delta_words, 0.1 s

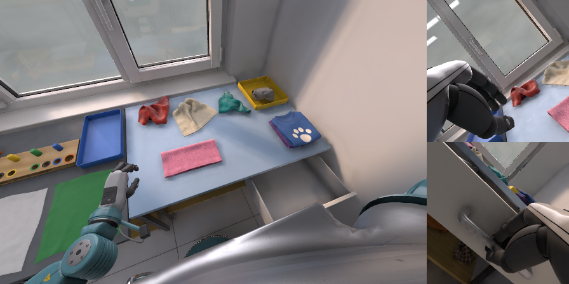R 408 683 92, -15 89 43, -30 -46 84, 0, tips 16 42 123, 23 51 125, 5 49 124. L -249 460 198, -4 77 64, 17 63 -75, 20, tips 15 -29 124, 21 -64 125, 4 -64 125. Base. Head -20 54. Camera 1307, 0 81 58, 100 0 0

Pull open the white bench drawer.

R right 4 up 2 near 11 tipnear 1 ccw 1t501525488i496483492m500495497 L right 0 open 1t500501500i500500500m500499500
